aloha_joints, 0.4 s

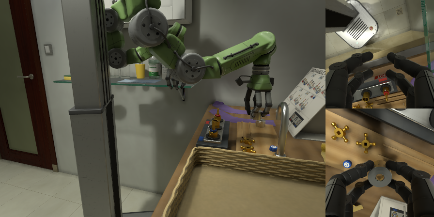R joints -13 7 28 74 125 142 49, 519 -97 120, 0 0 -100, 2 100 0, 19, tips 19 -17 146, 18 18 146, -18 19 146, -18 -18 146. L joints -10 -60 56 122 75 -165 -50, 244 170 190, 0 0 -100, 70 71 0, 24, tips 18 20 147, 18 -20 147, -18 -20 147, -18 20 147. Torso joints 838. Base. Camera 92 -827 345, 8 96 -26, 100 -9 -1
[-0.173, -1.046, 0.979, 2.131, 1.309, -2.877, -0.870, 0.19, 0.018, 0.020, 0.147, 0.018, -0.020, 0.147, -0.018, -0.020, 0.147, -0.018, 0.020, 0.147, -0.223, 0.128, 0.494, 1.298, 2.183, 2.470, 0.849, 0.15, 0.019, -0.017, 0.146, 0.018, 0.018, 0.146, -0.018, 0.019, 0.146, -0.018, -0.018, 0.146, 0.838, 0.000, 0.000, 0.000]

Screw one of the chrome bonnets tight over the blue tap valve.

[-0.172, -1.045, 0.978, 2.131, 1.309, -2.877, -0.870, 0.19, 0.018, 0.020, 0.147, 0.018, -0.020, 0.147, -0.018, -0.020, 0.147, -0.018, 0.020, 0.147, -0.225, -0.106, 0.765, 1.290, 2.123, 2.544, -0.061, 0.03, 0.018, -0.004, 0.140, 0.018, 0.000, 0.138, -0.018, 0.000, 0.138, -0.018, -0.001, 0.139, 0.838, 0.000, 0.000, 0.000]
